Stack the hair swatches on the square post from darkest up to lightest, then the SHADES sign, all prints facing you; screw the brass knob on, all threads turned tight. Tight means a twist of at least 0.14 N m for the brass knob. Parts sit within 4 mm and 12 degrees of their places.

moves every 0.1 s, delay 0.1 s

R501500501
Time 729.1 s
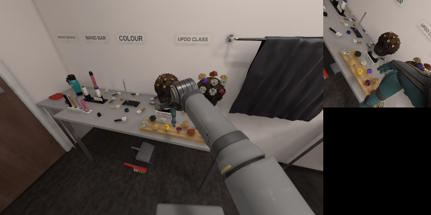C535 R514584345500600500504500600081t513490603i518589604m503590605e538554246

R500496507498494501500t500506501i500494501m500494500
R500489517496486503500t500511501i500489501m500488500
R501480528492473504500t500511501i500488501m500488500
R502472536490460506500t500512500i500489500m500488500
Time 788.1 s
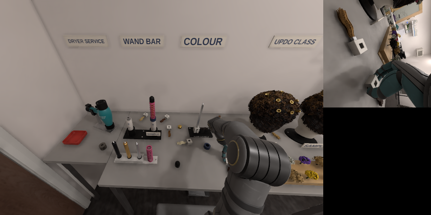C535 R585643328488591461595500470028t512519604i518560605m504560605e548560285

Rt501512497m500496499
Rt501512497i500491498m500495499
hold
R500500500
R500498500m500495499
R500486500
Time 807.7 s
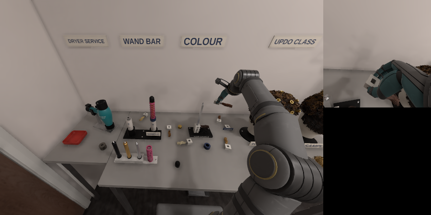C535 R575581383471594517556502583025t513521604i518559605m503559605e558561279

R450491493503457503500
R468507495501473503500
R484513497500486502500
R493511499
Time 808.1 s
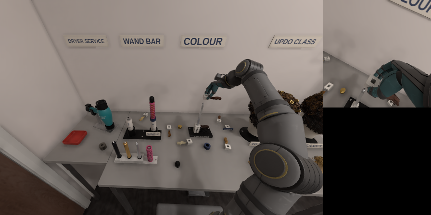C535 R558575381464593504509500600025t513521604i518559605m503559605e562564282

R497507500500497501500
hold
hold
hold
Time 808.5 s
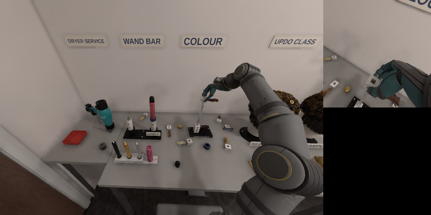C535 R556577380463593502504500600025t513521604i518559605m503559605e563564281

hold
R500502500
R500504499t500512497
R500507499
R500510499
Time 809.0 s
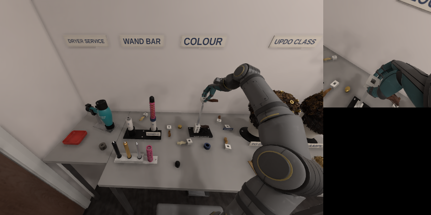C535 R556578380462593502504500600025t513521604i518559605m503559605e563564281

R501512500
R501513500
R501514500
R500518500
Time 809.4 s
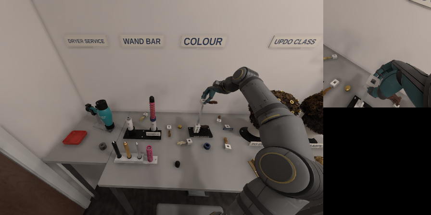C535 R556581380462593502504500600025t512521604i518559605m503559605e564563279

R500526500
R500536500
R500547500
R500555500
